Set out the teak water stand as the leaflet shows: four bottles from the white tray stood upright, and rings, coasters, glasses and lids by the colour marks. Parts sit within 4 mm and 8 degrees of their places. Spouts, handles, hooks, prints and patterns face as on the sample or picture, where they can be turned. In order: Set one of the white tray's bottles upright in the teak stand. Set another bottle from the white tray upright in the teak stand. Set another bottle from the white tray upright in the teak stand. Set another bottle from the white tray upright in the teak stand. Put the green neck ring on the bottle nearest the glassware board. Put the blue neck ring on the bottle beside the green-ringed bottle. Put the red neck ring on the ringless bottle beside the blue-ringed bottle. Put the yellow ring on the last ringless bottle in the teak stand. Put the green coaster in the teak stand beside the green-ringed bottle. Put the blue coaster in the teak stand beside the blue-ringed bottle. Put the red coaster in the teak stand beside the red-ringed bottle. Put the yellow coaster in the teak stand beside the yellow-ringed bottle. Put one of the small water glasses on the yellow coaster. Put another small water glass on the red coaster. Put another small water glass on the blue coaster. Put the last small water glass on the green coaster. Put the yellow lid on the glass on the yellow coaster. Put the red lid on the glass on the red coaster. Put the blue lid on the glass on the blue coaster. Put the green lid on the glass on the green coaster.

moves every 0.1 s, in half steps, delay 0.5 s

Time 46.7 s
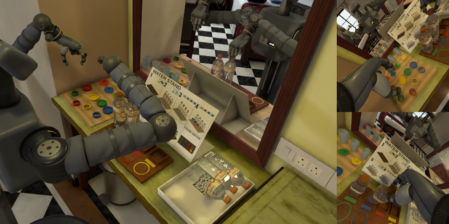C539 R473683498500600500570500572012t517529624i515566625m507545562r490543556l478542551e505654419 L398675549500600500406500465052t515487624i524420625m506419625r490460566l478461560e319683539

R500516500
R498512500
R496506501
R493502502
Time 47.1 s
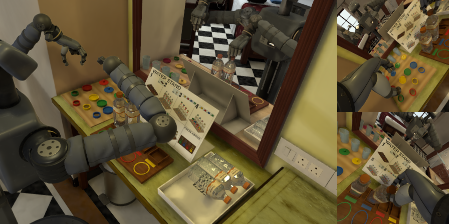C539 R473684498500600500569501572012t517529624i515566625m507545562r490543556l478542551e505655419 L398675549500600500406500465052t515487624i524420625m506419625r490460566l478461560e319683539

R495500503
hold
R500498500
hold
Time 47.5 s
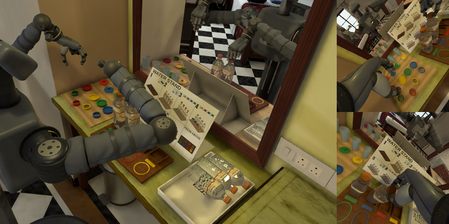C539 R473688498500600500569501573012t516529624i515566625m507545562r490543556l478542551e506657419 L398675549500600500406500465052t515487624i524420625m506419625r490460566l478461560e319683539

R500498498
R501498496
R503498497
R503498497
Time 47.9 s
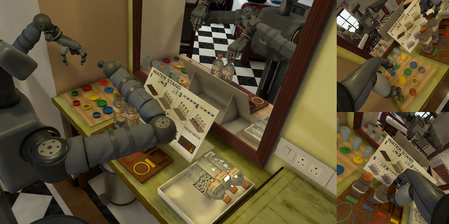C539 R472688499500600500569501573012t516529624i515566625m507545562r490543556l478542551e505657419 L398675549500600500406500465052t515487624i524420625m506419625r490460566l478461560e319683539

hold
R501496496
hold
Rt500517495
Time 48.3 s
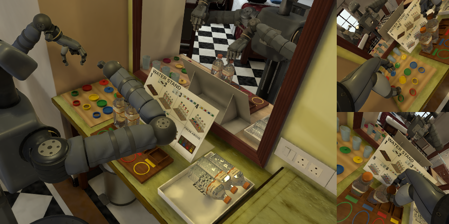C539 R472689499500600500569501573012t516529624i515566625m507545562r490543556l478542551e506658419 L398675549500600500406500465052t515487624i524420625m506419625r490460566l478461560e319683539

hold
hold
R500500500500498500500
R500502500
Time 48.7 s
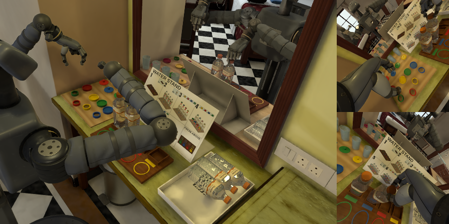C539 R473689498500600500569501573012t516529624i515566625m507545562r490543556l478542551e506658418 L398675549500600500406500465052t515487624i524420625m506419625r490460566l478461560e319683539

R500504498
R500504498
R499504498
R499506498500498500500t500513496i502486496
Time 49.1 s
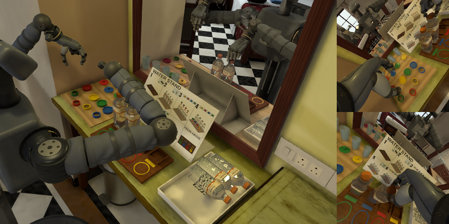C539 R473689498500600500568501573012t515529624i515566625m507545562r490543556l478542551e506658418 L398675549500600500406500465052t515487624i524420625m506419625r490460566l478461560e319683539

R500506500t500505499i501495499
R500504500t500499500i500501500
Rt501498500i500502500
R499502498t501497500i500503500
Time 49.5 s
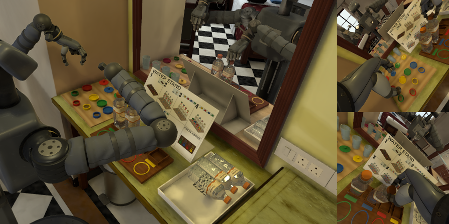C539 R473690498500600500568501573012t515529624i515566625m507545562r490543556l478542551e506659418 L398675549500600500406500465052t515487624i524420625m506419625r490460566l478461560e319683539

R499496498t501496500i500504500
R500492500t500493500i500506500m500499505r500498504l501498503
R500492500t499495500i500504500m500499506r500499504l500499503
Rm499501507r500498507l500499504
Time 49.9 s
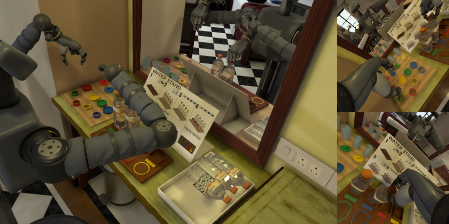C539 R473691498500600500567500574014t515527624i515567625m507545562r490543556l478542551e506659418 L398675549500600500406500465052t515487624i524420625m506419625r490460566l478461560e319683539

Rt500499500m499500506l500499502
Rm500500505r500500504l501498504
R500498500m500500502r500500502l501499504
R500484498m500500502r500500502
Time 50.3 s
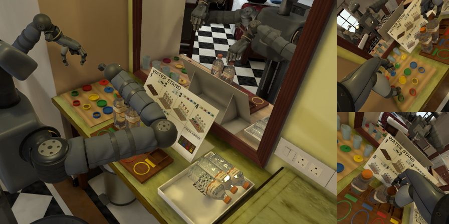C539 R473690498500600500567501574022t515522624i515572625m507544565r490542558l478541552e506659418 L398675549500600500406500465052t515487624i524420625m506419625r490460566l478461560e319683539

R506472493r500500502
R533486473e514492460
R562510449500502500500m500500501r500500501l500500501e528508420
R578524435
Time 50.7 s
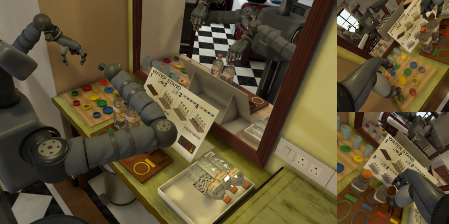C539 R473690498500600500567501574024t515520624i515574625m506544572r490541564l478539557e506659418 L398675549500600500406500465052t515487624i524420625m506419625r490460566l478461560e319683539

R581528431
R580530433500502500500
R578530435
R578530433
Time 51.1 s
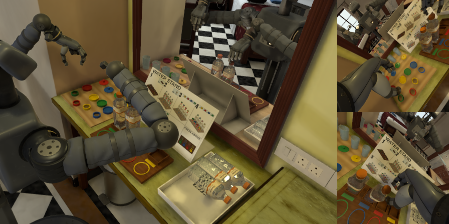C539 R477687494500600500567500574024t515520624i515574625m506544573r490541566l478539559e507657414 L398676549501600500406500465052t515487624i524420625m506419625r490460566l478461560e319684539

R580530433e493510402
R580530433500502500500e487504402
R580528433
R580528433500502498500
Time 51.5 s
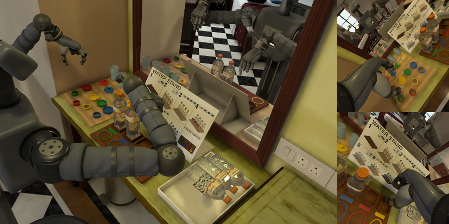C539 R495694480499600500568501573024t515520624i515574625m506544574r490540566l478539560e512662393 L398675549500600500406500465052t515487624i524420625m506419625r490460566l478461560e319683539

R578530433
R580530435500502500500
R580530435
R580530433500502500500
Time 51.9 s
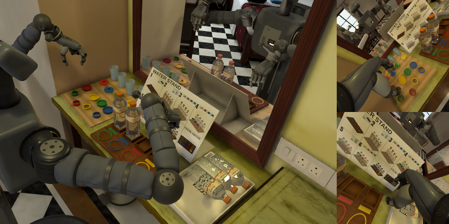C539 R512700465499600500569501572024t515520624i515574625m506544574r490540566l478539560e511665371 L398675549500600500406500465052t515487624i524420625m506419625r490460566l478461560e319684539

R578528433
R578528435
R580530435500502498500
R580530433
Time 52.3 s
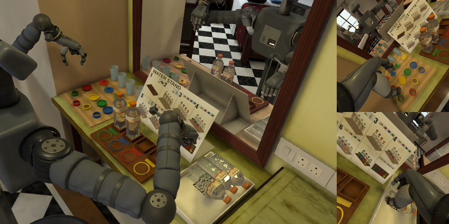C539 R529707451499600500570501572024t515520624i515574625m506544574r490541566l478539560e506667355 L398675549500600500406500465052t515487624i524420625m506419625r490460566l478461560e319683539

R578530433500502500500
R578530435500502500500
R577528437
R567524444
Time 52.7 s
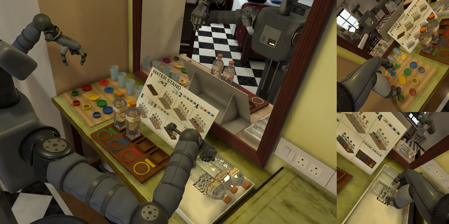C539 R546713437499600500570500571024t515520624i515574625m506544574r490541566l478539560e501667345 L398675549500600500406500465052t515487624i524420625m506419625r490460566l478461560e319683539

R552520457
R531512473
R516504485500502498500
hold
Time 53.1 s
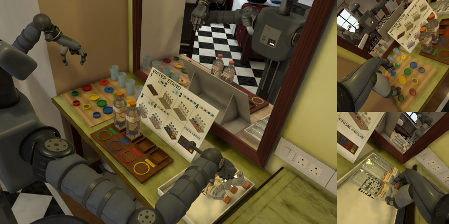C539 R563719423499600500571501570024t515520624i515574625m506544574r490540566l478539560e499667341 L398675549500600500406500465052t515487624i524420625m506419625r490460566l478461560e319683539

hold
R500500500
hold
R500502500
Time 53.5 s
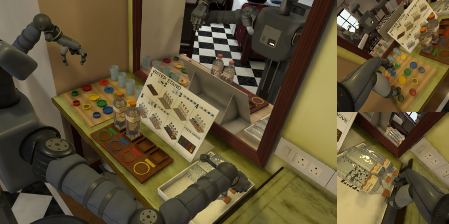C539 R573723414499600500571500570024t515520624i515574625m506544574r490540566l478539560e499668342 L398675549500600500406500465052t515487624i524420625m506419625r490460566l478461560e319683539

R499514504
R497526503
R497540503
R499546504
R500542502
R500528500t500504500i500496500e505500505
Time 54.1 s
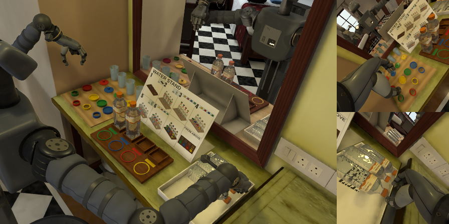C539 R574723414500600500572500570024t515520624i515574625m506544574r490540566l478539560e499668342 L398675549500600500406500465052t515487624i524420625m506419625r490460566l478461560e319683539

R498516500t500505500i500490500
R500506500500500500500t500505500i500495500
Rt500505500i500495500
Rt500504500i500499500
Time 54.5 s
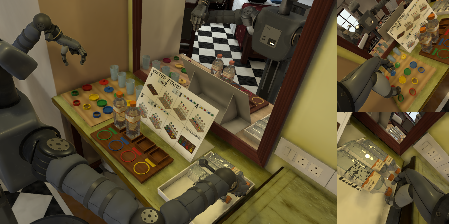C539 R573731415500600500572500570024t515520624i515574625m506544574r490540566l478539560e500670343 L398675549500600500406500465052t515487624i524420625m506419625r490460566l478461560e319683539

Rt500501500
Rt500505498i501493498r500500499l501500499
R500498500t501512497i502486496m500500497r500500497l501500497
R500490500t501518495i503481494
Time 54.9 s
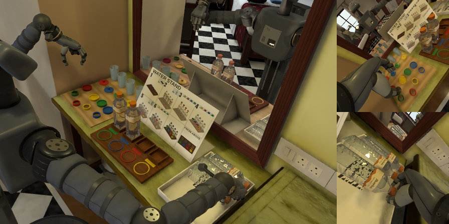C539 R573735415500600500572500570016t515524624i515567626m506544574r490540566l478539560e500670344 L398675549500600500406500465052t515487624i524420625m506419625r490460566l478461560e319683539

R500476500m500500497r500500497
R500454500t501518495m500500497r500500497l501500498
R500434500m500500497l501500498
R500418500m500500497r500500497l500500498
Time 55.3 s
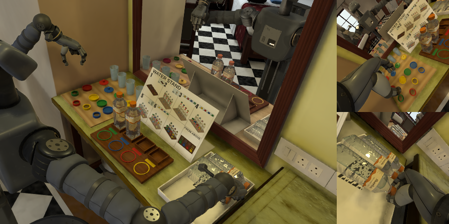C539 R573735415500600500572500570014t515526624i515567626m506544574r490541566l478539560e500670344 L398675549500600500406500465052t515487624i524420625m506419625r490460566l478461560e319683539

R500410500m500500497r500500497l500500498
R497408503
R489412510m500500497r500501497l500501498
R471424528
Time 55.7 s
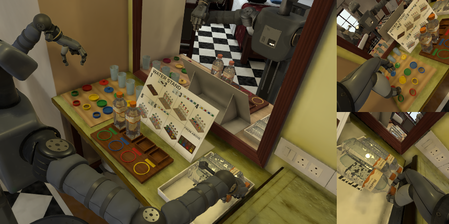C539 R573731415500600500572500570012t516527624i516565625m506544570r490540562l479539557e500669343 L398675549500600500406500465052t515487624i524420625m506419625r490460566l478461560e319683539

R454440546t502518495m500500497l500501498
R444454558
R441464564m500501498r499501499l500501499
R436476567
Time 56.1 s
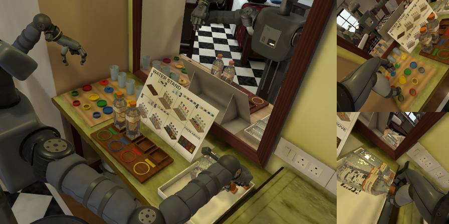C539 R573713415500600500572500570012t515527624i516565625m506544566r490540559l479539554e499666342 L398675549500600500406500465052t515487624i524420625m506419625r490460566l478461560e319683539

R437486565e514494520
R443496558e514494520
R451502550
R464504537
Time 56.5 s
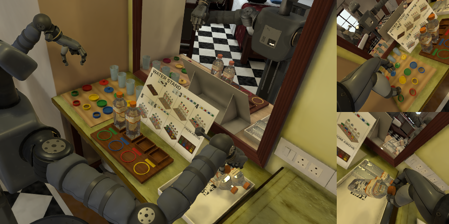C539 R565699423500600500572500570012t515527624i516565625m506544563r490541557l479541552e500665343 L398675549500600500406500465052t515487624i524420625m506419625r490460566l478461560e319683539

R480506522
R492506508
hold
hold
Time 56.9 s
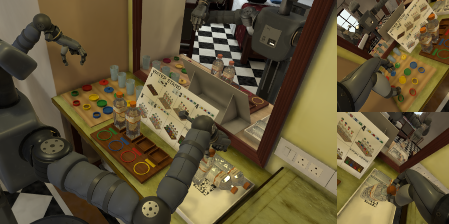C539 R552695437501600500572500570012t515527624i516565625m506545562r490542556l478541551e503664348 L398675549500600500406500465052t515487624i524420625m506419625r490460566l478461560e319683539

hold
hold
hold
R498506500t503515496i501486496r500501499
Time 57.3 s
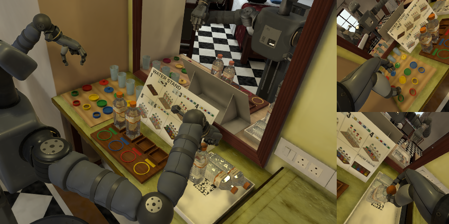C539 R546695443500600500572500570012t515527624i516565625m506545562r490542556l478541551e504664351 L398675549500600500406500465052t515487624i524420625m506419625r490460566l478461560e319683539

R497506503t503511497i501490497
R498506501t503508498i501493498
Rt502506499i501495499m500500501r500501500
Rt500504499i500495499m500500502r500500501
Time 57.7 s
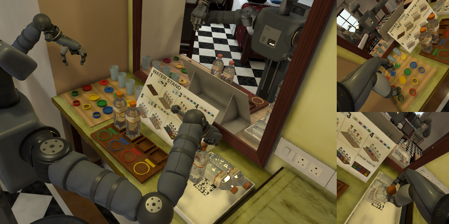C539 R546695443500600500572500570012t515527624i516565625m506545562r490542556l478541551e504664351 L398675549500600500406500465052t515487624i524420625m506419625r490460566l478461560e319683539

Rt499503499i500496499m500499503r500499502l501499502
Rt499504499i500495499m500499504r500499503l501499503
Rt500510498i502489498
Rt501516496i503483495m500500501r500500501l500500501
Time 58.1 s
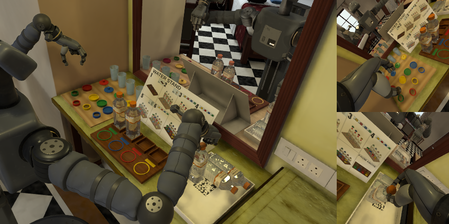C539 R545695443500600500572500570013t517527624i515565625m506545562r490543556l478541551e504664351 L398675549500600500406500465052t515487624i524420625m506419625r490460566l478461560e319683539

Rt501517495i503482494m500501498r500501498l500501498
Rt501518495i503482494
R502498499m500501498
R502492499m500500498r500501499
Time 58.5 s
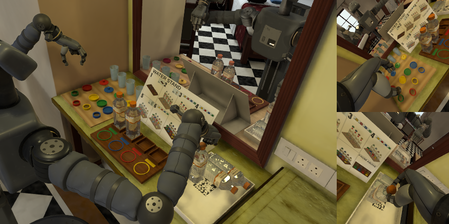C539 R545695443500600500572500570013t517527624i515566625m506544565r490542558l479541553e504664351 L398675549500600500406500465052t515487624i524420625m506419625r490460566l478461560e319683539

R502480499l500500499
R500466498
R498452500
R498446501
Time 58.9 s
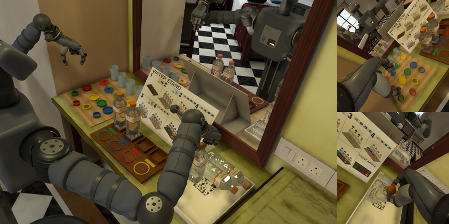C539 R545695443500600500572500570012t517528624i515565625m507545565r490543557l478541552e504664351 L398675549500600500406500465052t515487624i524420625m506419625r490460566l478461560e319683539

R498456501
R495470503
R488486505500498500500
R481494510
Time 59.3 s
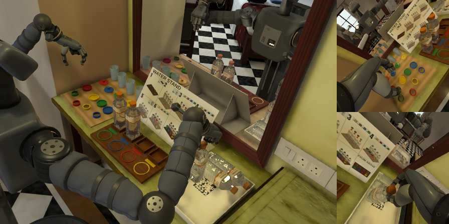C539 R546692443500600500572500570012t516528624i516565625m507545563r490543557l478541551e505664352 L398675549500600500406500465052t515487624i524420625m506419625r490460566l478461560e319683539

R470496515
R460496521
R450496529500498500500
R441496537e507492520
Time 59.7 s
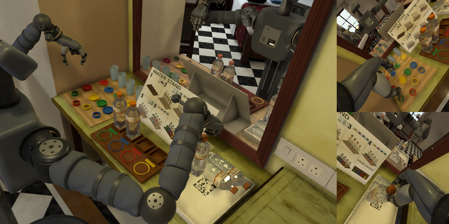C539 R545684443500600500572500570012t516528624i516565625m507545563r490543557l478541551e505662354 L398675549500600500406500465052t515487624i524420625m506419625r490460566l478461560e319683539

R434496543
R428496548500498502500
R424498551
R423498553
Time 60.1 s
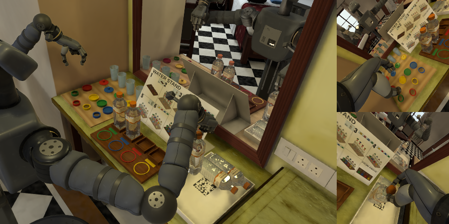C539 R539684446500600500571500570012t516528624i516565625m507545563r490543557l478541551e506662355 L398675549500600500406500465052t515487624i524420625m506419625r490460566l478461560e319683539

R423496555
R423496555500498500500e513490565
R425498554e509484566
R430496551
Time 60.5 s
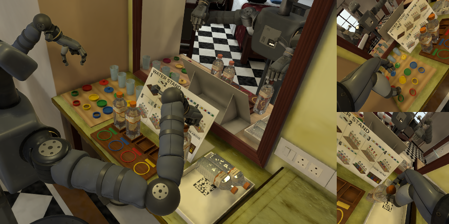C539 R526683456500600500570500571012t516528624i516565625m507545563r490543557l478541551e508661361 L398675549500600500406500465052t515487624i524420625m506419625r490460566l478461560e319684539

R435496546
R442496541
R455498532
R465496526
